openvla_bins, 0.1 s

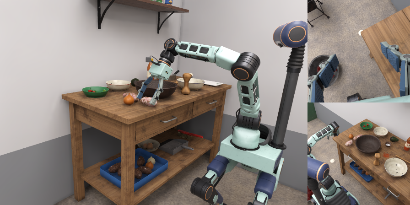R -37 -18 1056, -46 89 -4, -59 -27 76, 100. Camera 946, 5 -96 -28

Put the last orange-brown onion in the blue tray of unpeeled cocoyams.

121 120 144 127 129 128 185
